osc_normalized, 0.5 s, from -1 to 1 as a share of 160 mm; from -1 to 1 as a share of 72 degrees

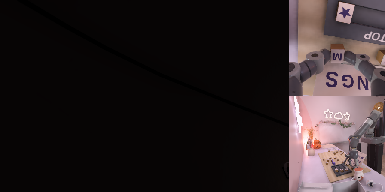R 605 276 57, 0 -4 -100, 3 -100 4, 20, tips 0 -22 176, 30 108 169, 0 21 178, -30 116 164. Base. Camera 244 214 510, 61 -44 -66, -62 -78 -5

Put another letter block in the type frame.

[0.330, -0.352, 0.171, -0.006, -0.094, -0.103, 0.93, 0.000, 0.000, 0.000, 0.000, 0.000, 0.000, 0.000, 0.000, 0.000, 0.000, 0.000, 0.000, 0.000, 0.000, 0.000]
